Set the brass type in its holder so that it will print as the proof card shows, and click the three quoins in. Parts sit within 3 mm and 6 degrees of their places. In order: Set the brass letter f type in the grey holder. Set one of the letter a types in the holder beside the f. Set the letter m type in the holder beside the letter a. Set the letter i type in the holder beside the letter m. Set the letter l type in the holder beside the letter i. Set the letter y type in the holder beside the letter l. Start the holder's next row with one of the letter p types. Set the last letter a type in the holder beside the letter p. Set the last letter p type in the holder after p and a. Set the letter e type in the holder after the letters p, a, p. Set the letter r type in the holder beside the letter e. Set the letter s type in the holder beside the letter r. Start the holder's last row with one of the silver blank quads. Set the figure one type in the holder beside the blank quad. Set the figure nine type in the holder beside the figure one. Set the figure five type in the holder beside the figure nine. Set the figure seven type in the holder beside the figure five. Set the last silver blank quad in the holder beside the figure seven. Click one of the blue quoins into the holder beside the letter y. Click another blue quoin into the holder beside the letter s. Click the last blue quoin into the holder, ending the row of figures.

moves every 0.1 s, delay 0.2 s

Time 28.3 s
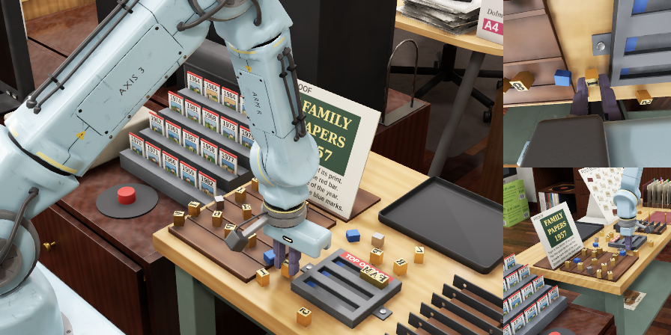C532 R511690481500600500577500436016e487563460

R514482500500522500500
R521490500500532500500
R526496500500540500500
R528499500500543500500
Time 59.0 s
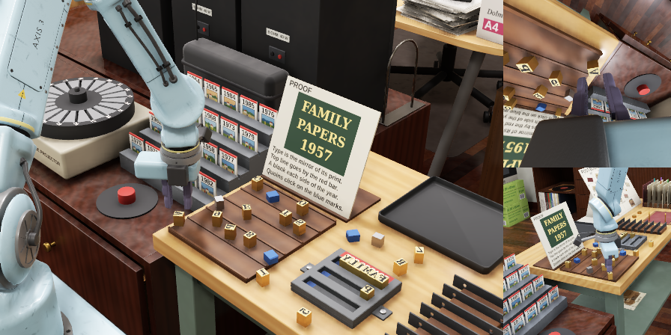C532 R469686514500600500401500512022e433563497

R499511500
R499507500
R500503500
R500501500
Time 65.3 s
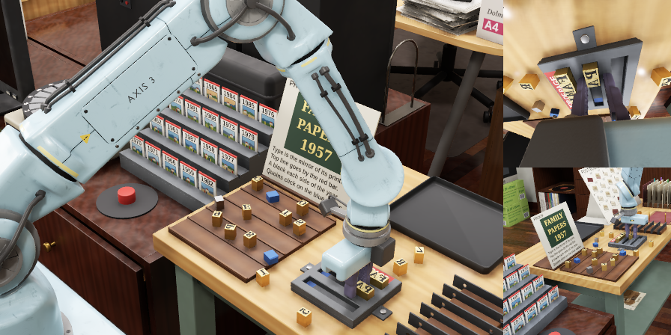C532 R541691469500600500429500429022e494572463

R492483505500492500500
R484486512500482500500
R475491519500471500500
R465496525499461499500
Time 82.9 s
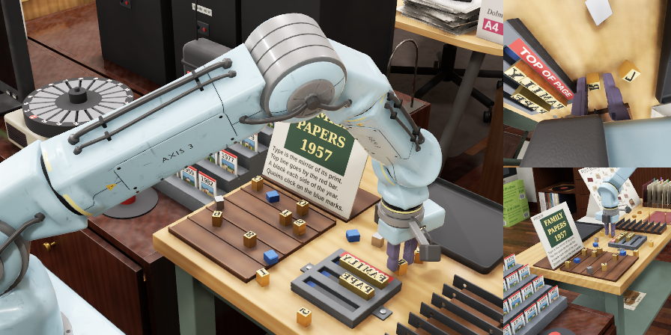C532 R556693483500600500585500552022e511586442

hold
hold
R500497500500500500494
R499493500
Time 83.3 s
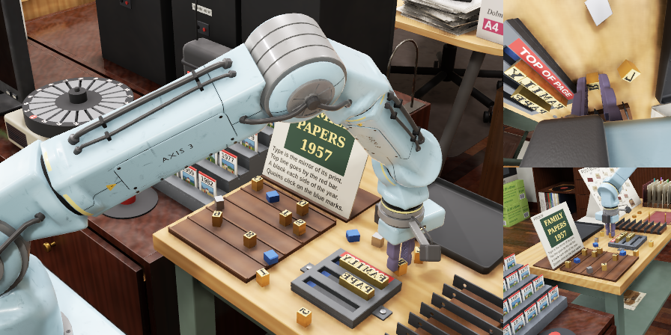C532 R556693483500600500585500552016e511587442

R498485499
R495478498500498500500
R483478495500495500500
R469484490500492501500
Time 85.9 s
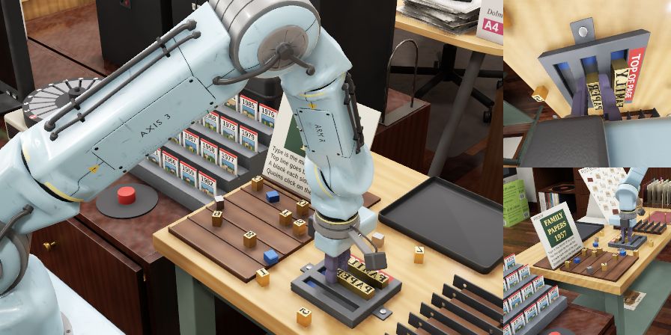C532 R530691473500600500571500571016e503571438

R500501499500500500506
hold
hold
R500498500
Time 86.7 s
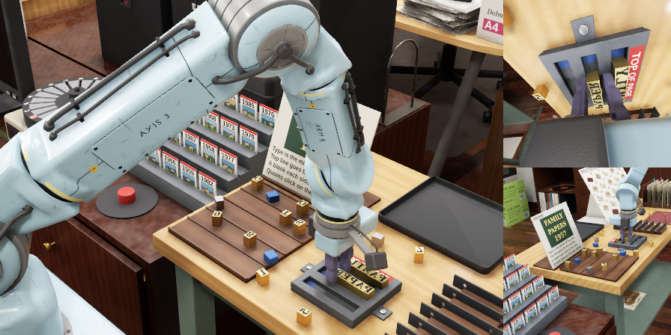C532 R530689473500600500571499571022e502570437

R496486510500501500500
R491491523
R486497538500501501500
R482501548500502500500
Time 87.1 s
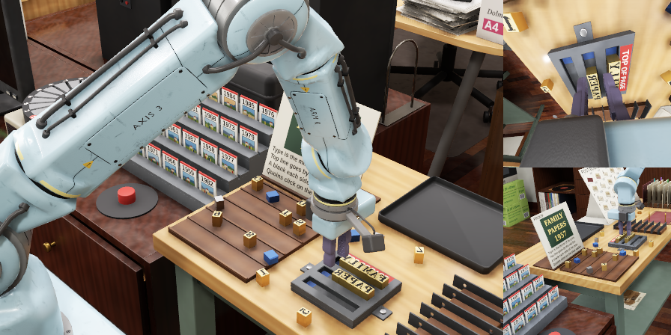C532 R528683478501600500571499570022e499566439

R480503553500502500500
R481504548500502500500
R486504536
R492502521500501500500
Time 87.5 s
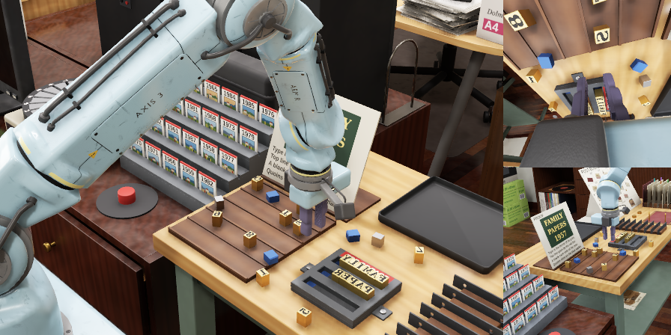C532 R519685499500600500573500568022e495568454

R497501510
hold
hold
hold
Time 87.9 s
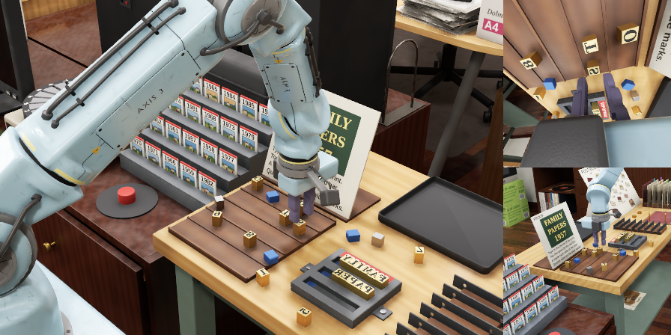C532 R517685505500600500574500567022e494570458

hold
R500502500
R500505500
R500511500
R500514501
R501511501
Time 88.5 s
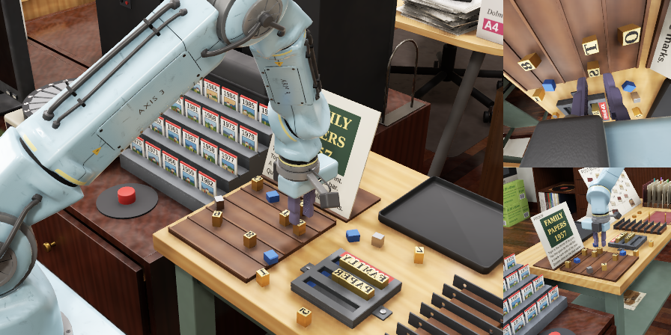C532 R517688505500600500574500568022e495571459

R501507501500500500490
R501503500
hold
hold
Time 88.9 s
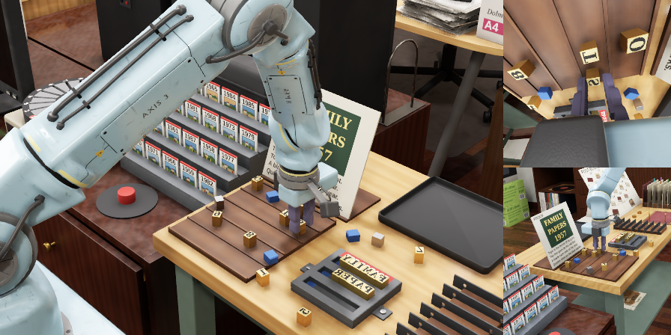C532 R517691505500600500574500568017e496574461

hold
R500497500500500500494
R500494500500501500500
R500487500500502500500
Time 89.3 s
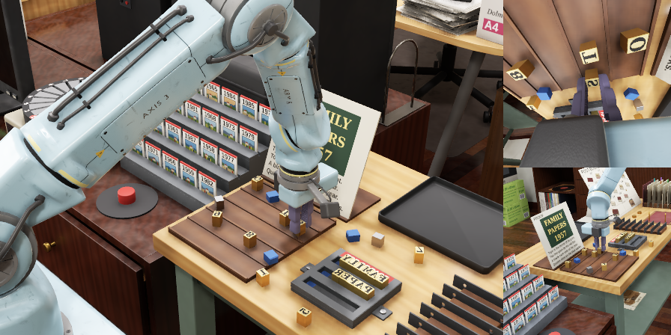C532 R517691505500600500574500568016e496574460

R500481499500504500500
R501481496500514500500
R502485493500526500500
R502492490500538500500
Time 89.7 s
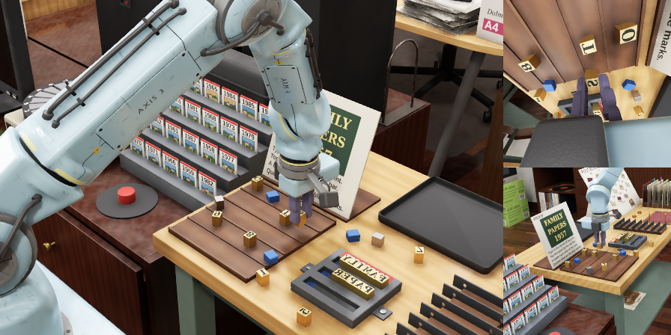C532 R518684504500600500580500560016e494569458

R503497488500545500500
R505500487500549500500
R506500487500551500500
R506500487500552500500
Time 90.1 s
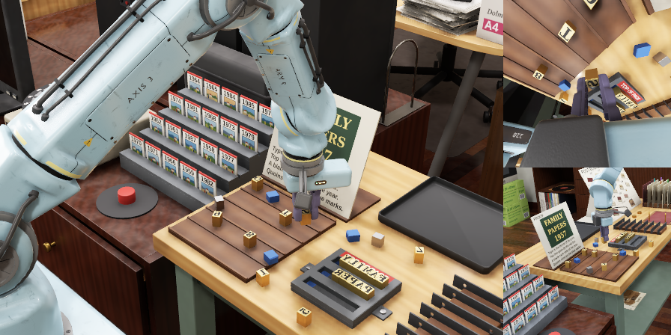C532 R519682499500600500600500499016e490565460

R506500487501551500500
R507500486501550500500
R508500485500551500500
R509500485500551501500e497499504
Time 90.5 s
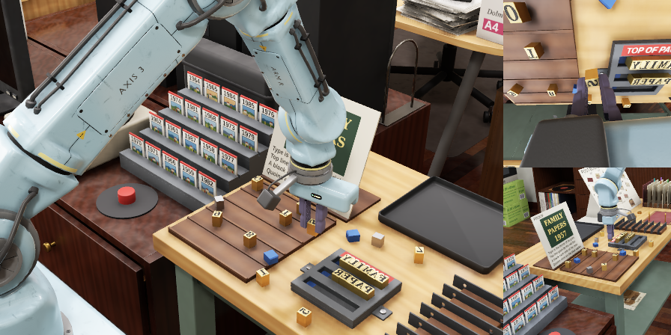C532 R522682494500600500571500429016e486563462

R509500485500550501500e498500503
R509501484500551500500e497501505
R508502484500551500500
R508503483500549500500
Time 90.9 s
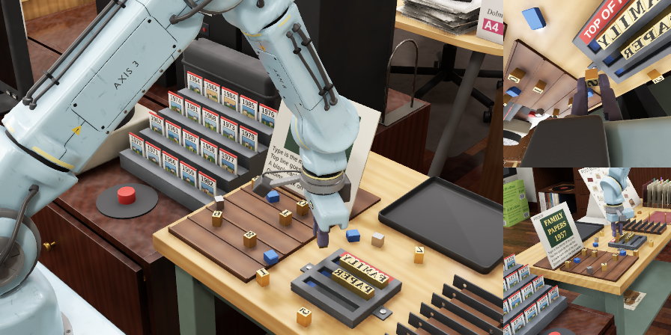C532 R526682487500600500501500400016e485563464

R508504484500545500500
R506504488500536500500
R504504491500525500500
R502503495500513500500
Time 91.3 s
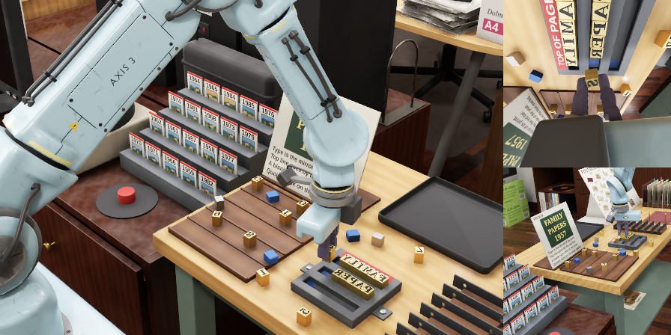C532 R530684480500600500438500421016e484565467

R501502498500505500500
hold
hold
hold
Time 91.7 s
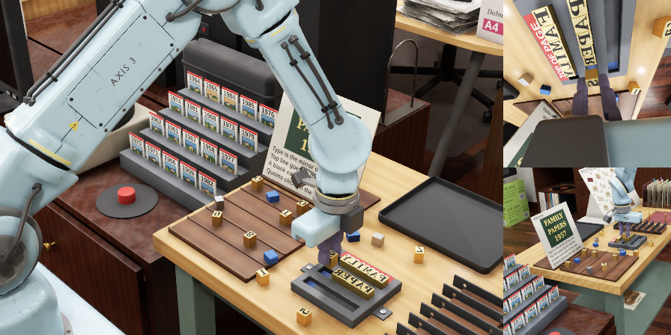C532 R530685479500600500429500429016e484566468

hold
R501501499
R501504499
R500508499
R500509500
R500510500
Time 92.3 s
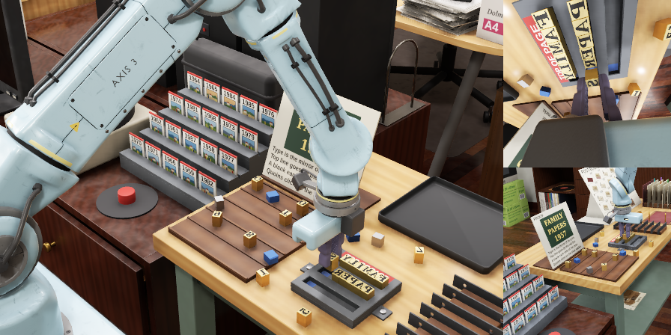C532 R530686479500600500429500429016e486567468

R501510500
R501508499501501500500
R501505499
R501503499500500500500
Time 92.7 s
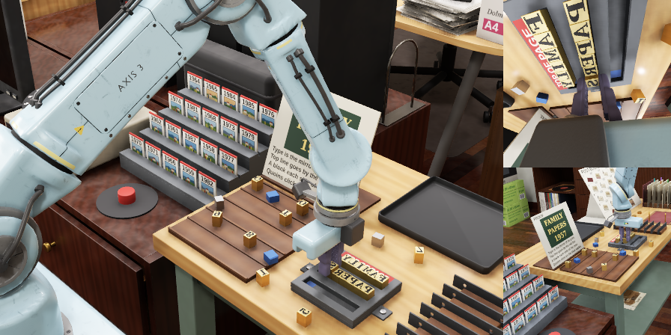C532 R531690479500600500429500430016e488569468

hold
hold
R500501500500500500510
R500501500500500500506
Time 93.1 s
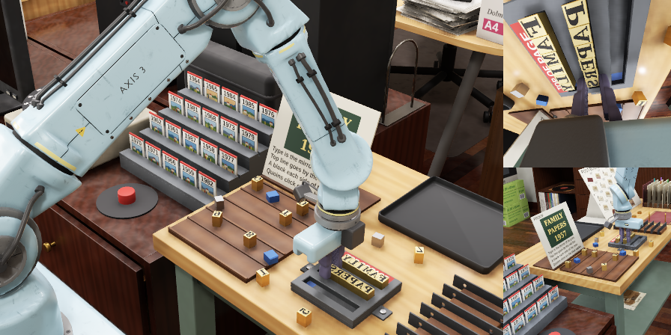C532 R531691478500600500429500430016e488570468

hold
hold
R500498500
R501496500
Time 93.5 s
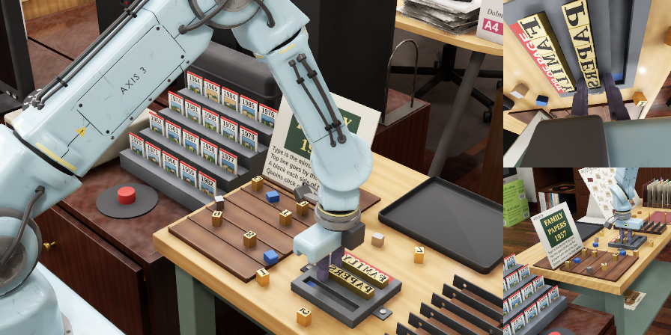C532 R531691478500600500429500430022e489570468

R501493501
R502488502500502500500
R505486505500509500500
R511488510500518500500
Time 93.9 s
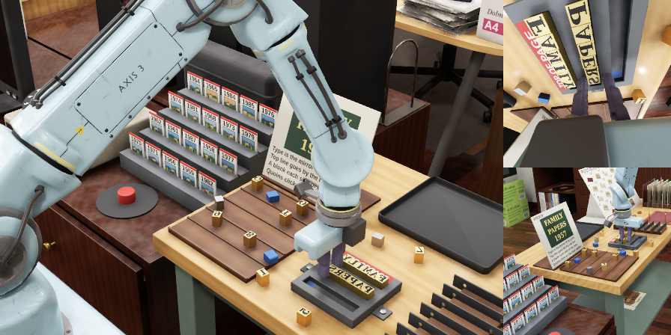C532 R531688479500600500428500431022e487568468

R518494516500528500500
R524498520500538500500
R527500523500544501500
R527502525501545501500
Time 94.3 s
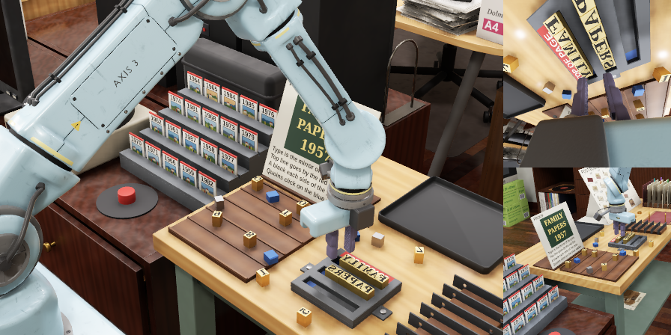C532 R539685485500600500406500466022e484572476

R526503524501545500500
R525504523500545499500
R521504520500538500500
R515504515501527500500
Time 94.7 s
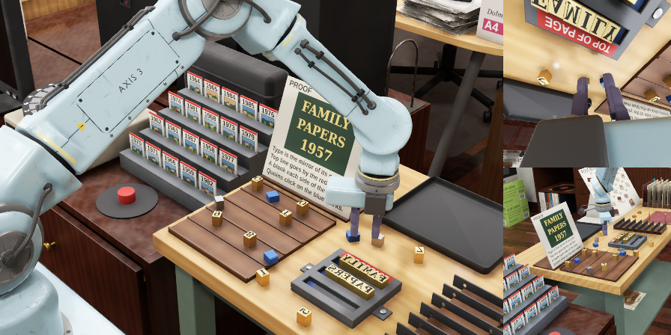C532 R550686496500600500406500533022e484586487

R510504509500517499500
R504503504500508499500
hold
hold
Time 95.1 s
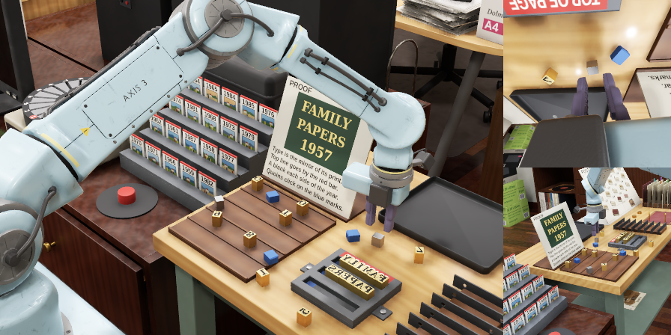C532 R554687501500600500419500559022e485593491

R501500500
hold
hold
hold
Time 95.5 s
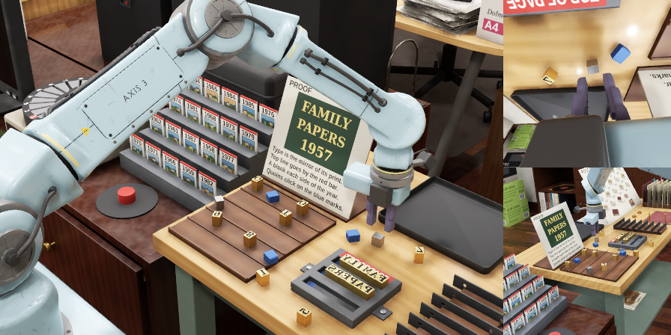C532 R555687500500600500419500559022e485593491

R500503500
R500506499
R500510499
R499513500
R499512501
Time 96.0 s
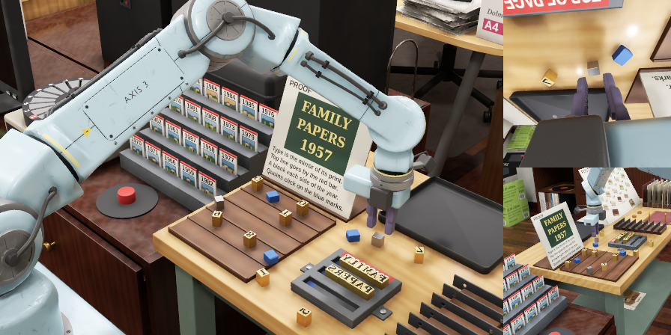C532 R555690500500600500419500559022e486595491

R499507501500500500490
hold
R500501500
hold
